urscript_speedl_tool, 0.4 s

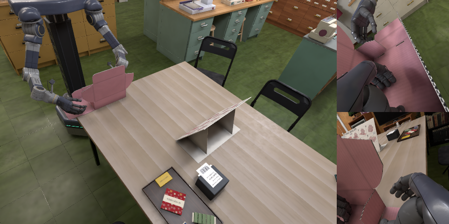R -439 924 914, 67 50 55, 64 -1 -77, 54, tips 15 12 124, 21 81 125, 4 81 125, -13 81 121, -28 84 109. L -308 975 1087, 0 100 -1, 63 1 78, 49, tips 15 -15 124, 21 -79 126, 4 -78 125, -13 -80 121, -27 -82 110. Base. Camera 992, 8 71 70, 99 -11 0

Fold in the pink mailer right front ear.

speedl(in_tool([-0.048, -0.193, -0.089, -0.02, -0.04, -0.06]), a=5) # right
rq_move(111) # right
set_thumb([0.000, 0.000, 0.000]) # right
set_index([0.000, 0.000, 0.000]) # right
set_middle([0.000, 0.000, 0.000]) # right
set_ring([0.000, 0.000, 0.000]) # right
set_little([0.000, 0.000, 0.000]) # right
speedl(in_tool([0.000, 0.000, 0.000, 0.00, 0.00, 0.00]), a=5) # left
rq_move(127) # left
set_thumb([0.000, 0.000, 0.000]) # left
set_index([0.000, 0.000, 0.000]) # left
set_middle([0.000, 0.000, 0.000]) # left
set_ring([0.000, 0.000, 0.000]) # left
set_little([0.000, 0.000, 0.000]) # left
set_base([0.000, 0.000, 0.000])
